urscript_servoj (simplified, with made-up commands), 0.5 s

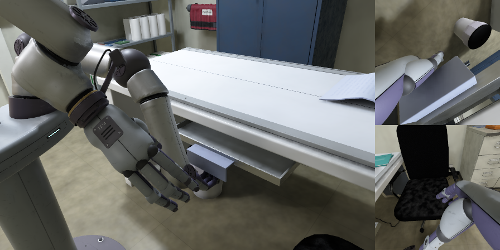R joints -20 41 106 75 -29 -16, 571 -61 851, 32 50 -80, 74 -66 -12, 106, tips 16 -12 136, 28 115 137, 6 116 138, -18 116 134. L joints -8 92 64 82 -76 148, 556 275 622, 40 90 16, -6 -15 99, 0, tips 70 -105 88, 23 -53 105, 6 -53 110, -12 -49 105. Camera 744 -391 1133, -33 81 -48, 94 34 -7
right: servoj([-0.3436, 0.7102, 1.8577, 1.3158, -0.5006, -0.2820])
right: rq_move(0)
right: set_thumb([0.016, -0.012, 0.136])
right: set_index([0.028, 0.115, 0.137])
right: set_middle([0.006, 0.116, 0.138])
right: set_ring([-0.018, 0.116, 0.134])
left: servoj([-0.1377, 1.6010, 1.1243, 1.4307, -1.3337, 2.5760])
left: rq_move(255)
left: set_thumb([0.070, -0.105, 0.088])
left: set_index([0.023, -0.053, 0.105])
left: set_middle([0.006, -0.053, 0.110])
left: set_ring([-0.012, -0.049, 0.105])

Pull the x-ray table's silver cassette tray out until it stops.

right: servoj([-0.3434, 0.7099, 1.8582, 1.3148, -0.5002, -0.2810])
left: servoj([-0.3492, 1.6801, 1.1063, 1.6167, -1.4098, 2.6347])
left: set_thumb([0.071, -0.105, 0.088])
left: set_index([0.024, -0.053, 0.105])
left: set_middle([0.005, -0.053, 0.109])
left: set_ring([-0.012, -0.047, 0.103])
